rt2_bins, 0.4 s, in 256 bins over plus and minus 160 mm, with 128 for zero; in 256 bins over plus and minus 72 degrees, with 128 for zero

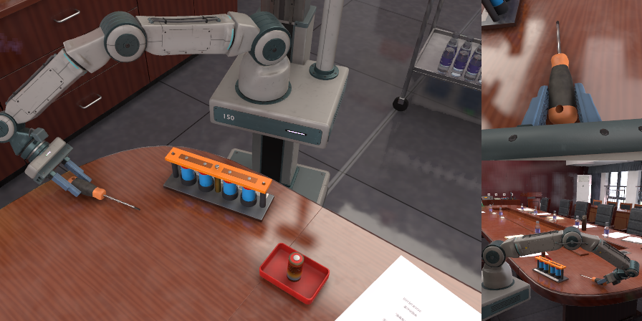R 542 -321 786, 5 80 -60, 100 -7 -1, 33. Camera 1170 320 1682, -67 -23 -71, -33 94 0

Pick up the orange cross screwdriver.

0 128 134 186 125 128 131 185
